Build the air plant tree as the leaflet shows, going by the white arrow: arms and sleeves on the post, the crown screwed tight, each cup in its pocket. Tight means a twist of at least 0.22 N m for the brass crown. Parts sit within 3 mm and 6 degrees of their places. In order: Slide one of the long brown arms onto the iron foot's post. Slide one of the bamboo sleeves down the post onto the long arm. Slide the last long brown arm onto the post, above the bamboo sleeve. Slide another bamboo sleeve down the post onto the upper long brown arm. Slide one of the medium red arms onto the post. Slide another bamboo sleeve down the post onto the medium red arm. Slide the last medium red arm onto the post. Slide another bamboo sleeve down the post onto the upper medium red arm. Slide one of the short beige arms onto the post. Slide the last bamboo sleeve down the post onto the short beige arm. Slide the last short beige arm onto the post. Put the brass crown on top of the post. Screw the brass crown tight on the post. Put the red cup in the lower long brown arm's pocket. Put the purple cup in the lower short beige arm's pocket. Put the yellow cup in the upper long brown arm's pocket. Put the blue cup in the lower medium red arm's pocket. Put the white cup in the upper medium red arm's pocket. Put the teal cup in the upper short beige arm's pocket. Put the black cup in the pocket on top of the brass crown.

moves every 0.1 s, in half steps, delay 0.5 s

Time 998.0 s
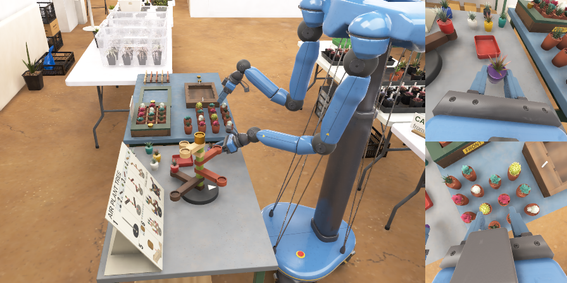C532 R514700681451586509518500598056e608685646 L502727596415551514517500599038e619684546

L451410431500478494500
L450416426500478494500
L451430422500478494500
L453444421500478494500
L458466429502480496500
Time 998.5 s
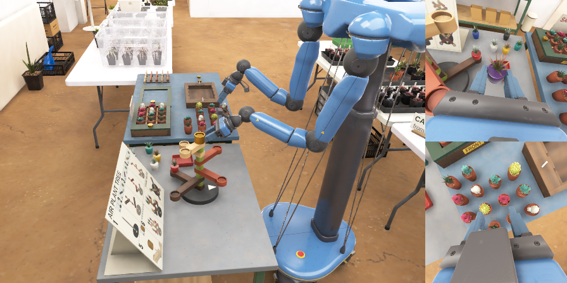C532 R514700681451586509518500598056e608685646 L491701581417555496495500600038e612682548

L466484441502482496500
L479494457500488497500
L489496474499492499500
L496498490500496500500
hold
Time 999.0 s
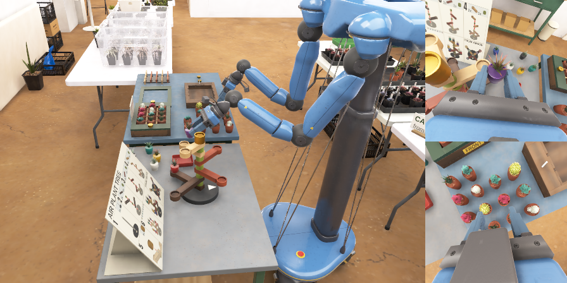C532 R514700681451586509518500598056e608685646 L477682560422560480475500597038e595677550

hold
hold
hold
L499508499
L499516499
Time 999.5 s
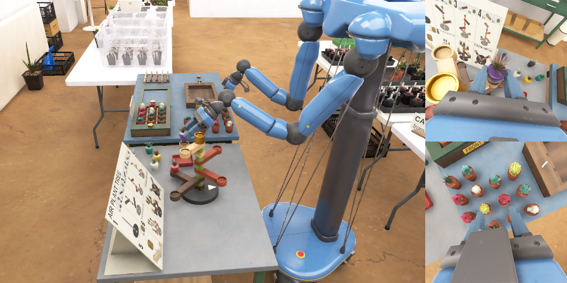C532 R514700681451586509518500598056e608685646 L473681552426561474467500594038e589674549

L501518499
L501516499
L500512500
L497506500
L496502498
L496502498
L500504500498500504500
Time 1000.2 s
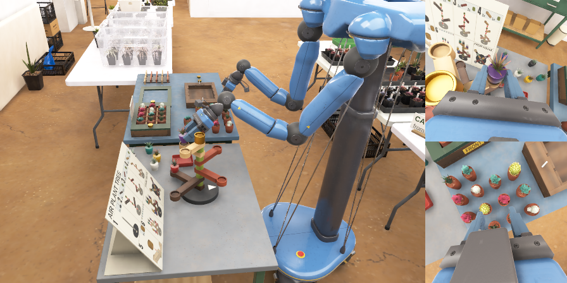C532 R514700681451586509518500598056e608685646 L473684552425561474467500594038e590675548

L503506500497500511500
L503506500495500515500
L504504502495500515500
L504502502497500511500
L501502501497500506500
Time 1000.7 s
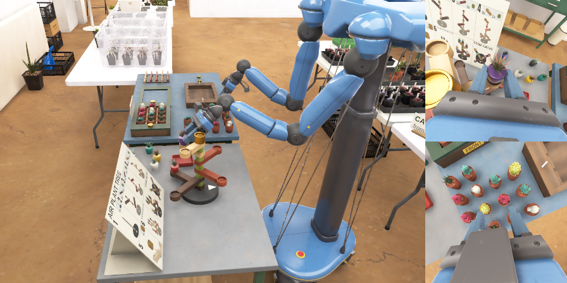C532 R514700681451586509518500598056e608685646 L472686551426561474467500594038e590675548

L500500500497500503500
L501500501
hold
hold
L500498500500500500518
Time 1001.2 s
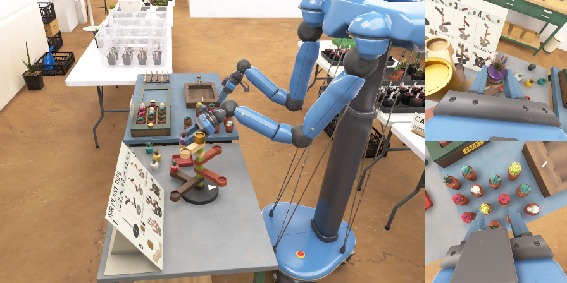C532 R514700681451586509518500598056e608685646 L473687552419551472467500594038e595677548

hold
hold
hold
hold
hold
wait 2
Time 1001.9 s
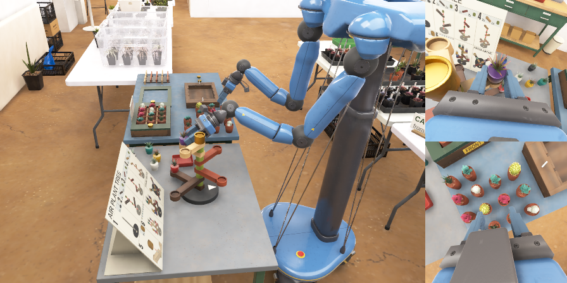C532 R514700681451586509518500598056e608685646 L473688552418550471467500594038e596677548

R500506508500500503500 L510494502
R499514523500500506500 L522486506
R502524537501498507500 L539474513
R501530545501498510500 L549464517
R502524540501498510500 L538446517
R502514526501498507500 L515430510500500500500
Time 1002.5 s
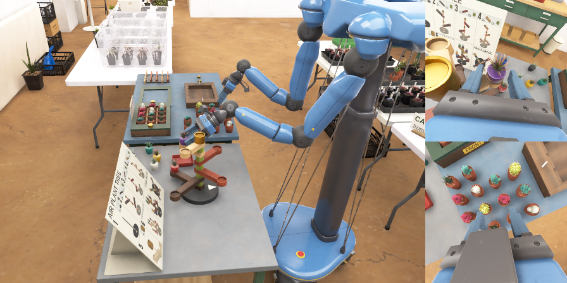C532 R514700681451586509518500598056e608685646 L473687552418550471467500594056e596677548

R500506511 L483416502
L458408493
L449408490
L454414491
L462436495
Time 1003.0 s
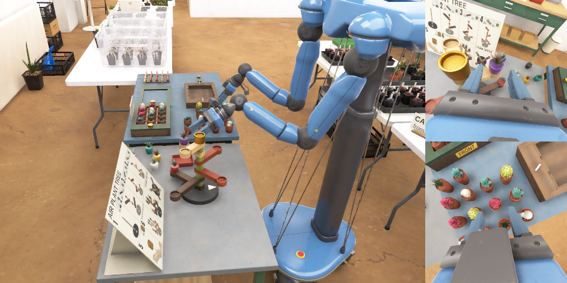C532 R514706690444583509516501599056e610685646 L483679555418550471467500594056e601679548

L470462495
L483488497
L496508498
R500500500 L501512499
hold
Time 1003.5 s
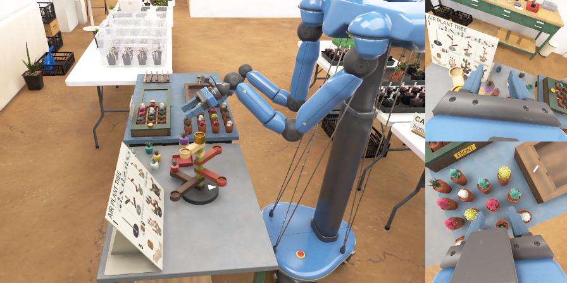C532 R513707691443582509516500599056e610685646 L472653554418550471467500594056e581669552

hold
hold
B500500503
B502500511
B504500523
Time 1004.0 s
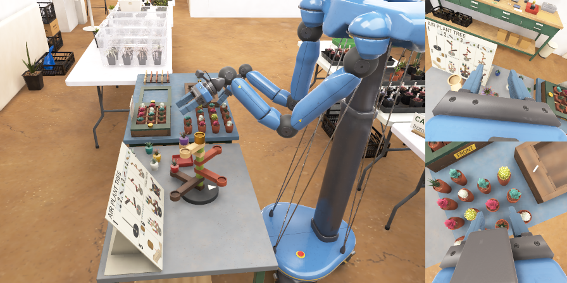C532 R514707691443582509516500599056e611685646 L469652553418550471467500594056e580668552

L499500499 B507501535
B509502546
B510502556
B511502563
R501498499501500501500 B512502569
B513502574
